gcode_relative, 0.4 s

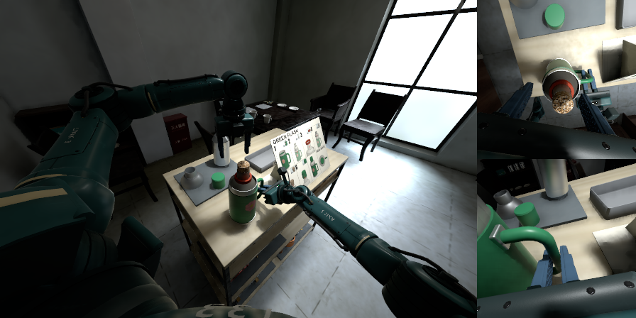R 564 236 947, 26 83 -49, 95 -30 -1, 13. L 474 306 1158, 1 1 -100, 77 -64 0, 75. Base. Head 33 35. Camera 103 48 1446, 69 45 -58, 55 -84 0

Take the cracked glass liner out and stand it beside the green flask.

T1 G91 G1 X0.0 Y0.0 Z0.0 A0.0 B0.0 C0.0 S0.3
T2 G91 G1 X-4.2 Y-32.3 Z-5.1 A0.3 B0.0 C-14.5 S75.5
